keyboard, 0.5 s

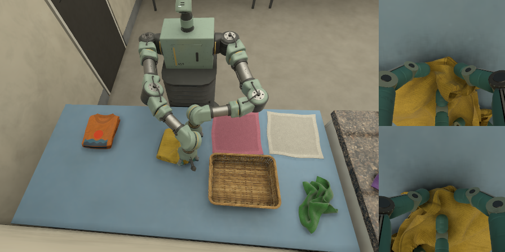R -89 1006 374, -17 98 1, -96 -17 21, 37, tips 0 -27 146, 23 13 147, -23 13 147. L -63 1006 503, -19 98 1, 98 19 -11, 37, tips 0 27 147, 23 -13 147, -23 -13 147. Base. Camera 1835, -6 87 49, 100 7 0

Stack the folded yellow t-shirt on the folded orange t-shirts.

R> f3 L> a1 f4
